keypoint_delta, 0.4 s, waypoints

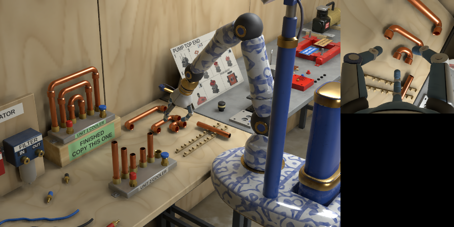R 10 959 1813, -32 89 32, 66 -4 75, 74, tips 0 -45 147, 39 23 147, -39 22 146. Base. Camera 1053, 0 47 88, 100 0 0

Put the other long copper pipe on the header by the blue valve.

R570520563608539476608495479t500500500i499500500m500500500 B500500500
